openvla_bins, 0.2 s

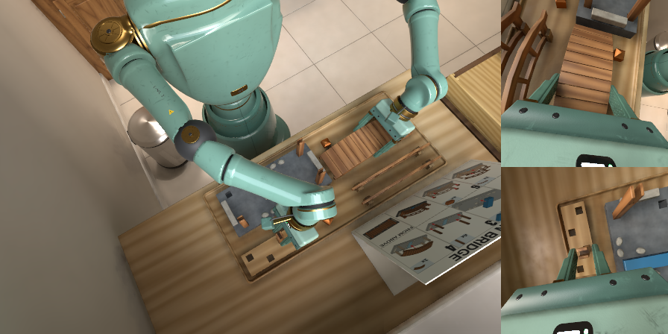R 80 178 804, -26 50 82, -49 -80 34, 28. L 347 -78 916, -42 56 71, -49 -80 34, 86. Base. Camera 923, -11 -32 -94

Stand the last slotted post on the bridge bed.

127 131 132 128 128 128 66 128 128 128 128 128 128 176 128 128 128
